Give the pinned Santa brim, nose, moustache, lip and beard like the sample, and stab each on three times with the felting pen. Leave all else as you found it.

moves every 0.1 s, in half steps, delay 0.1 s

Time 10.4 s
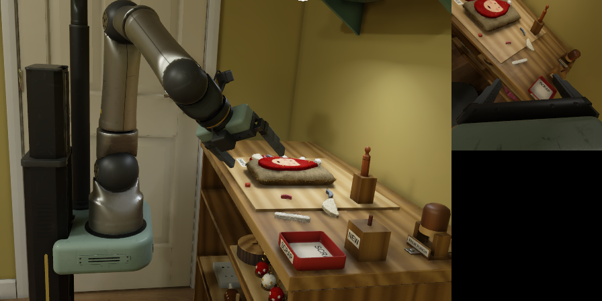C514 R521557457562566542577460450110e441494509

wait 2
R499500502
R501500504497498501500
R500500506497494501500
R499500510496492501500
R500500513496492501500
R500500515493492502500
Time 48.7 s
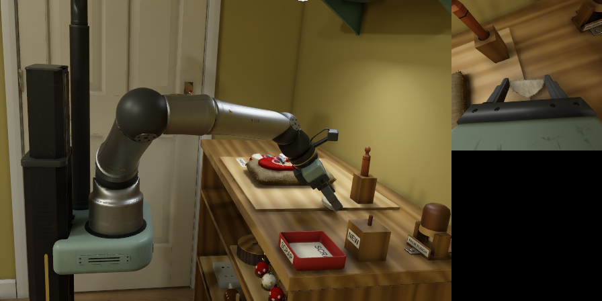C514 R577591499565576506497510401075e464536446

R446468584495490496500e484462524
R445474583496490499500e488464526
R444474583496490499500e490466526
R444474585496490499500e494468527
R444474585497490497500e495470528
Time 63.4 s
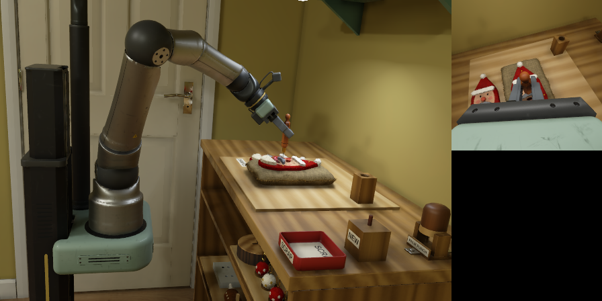C514 R555566553575566498498500400016e460505482

R502442488e496508478
R503476482e499512477
R503506484e498506487
R500524492e501502498
R501550498e504498508
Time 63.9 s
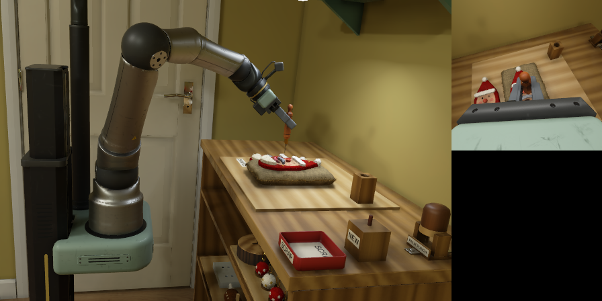C514 R555558550575566498498500400016e459507478

R500560500e505496512
R500506500e500498500
R497442501e493504487
R480442502e486504483
R465476504e484502484
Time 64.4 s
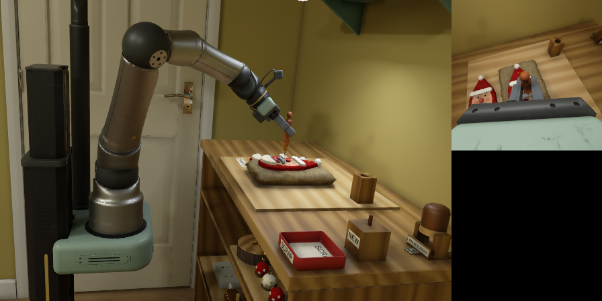C514 R555558550575566498498500400016e458507477

R472504502
R487524500
R496550501
R498560499e505496512
R500504500e503504497
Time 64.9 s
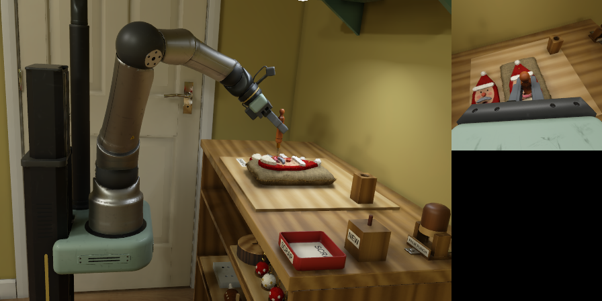C514 R550564550575566498497500400016e457506478

R500442500e498506487
R498448506
R498494512
R499542510
R499562502e503494516
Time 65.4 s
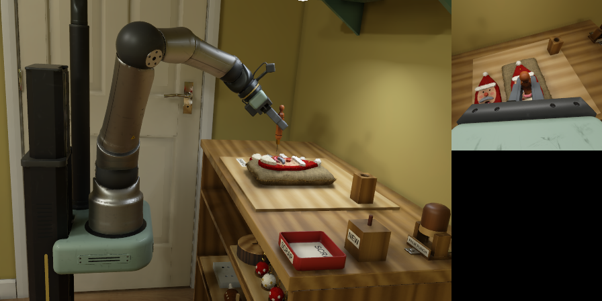C514 R549559552575566498497500400016e457506477

R500510500e503502499
R499446502e498506487
R498450506
R501492511
R501540509
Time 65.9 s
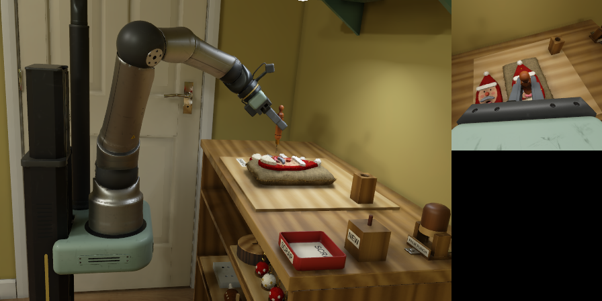C514 R549558552575566498498500400016e457506478

R499562502e505492518
R499508502e503502499
R500444500502500501500e498508485
R498444499
hold
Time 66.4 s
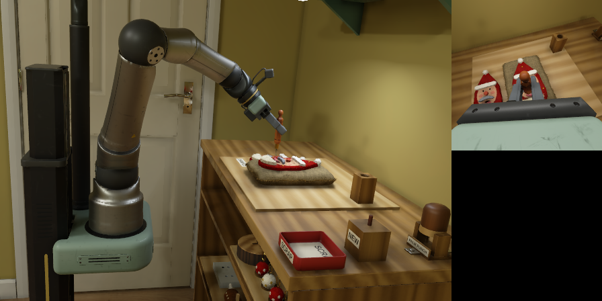C514 R549558553575566499497501400016e457506479

hold
hold
R479500508
R462500515
R469508513
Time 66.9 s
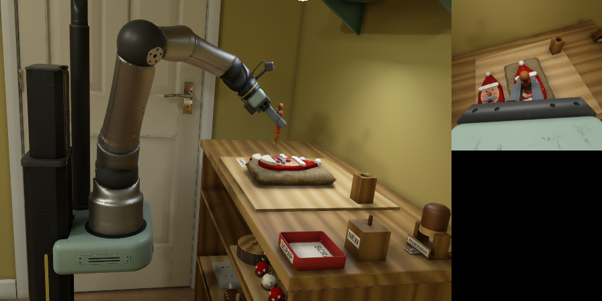C514 R548558554575566499497501400016e456505479

R487524507
R497548501e503496509
R498558499e505496512
R500504500500500500500e503502499
R499442497e500508481
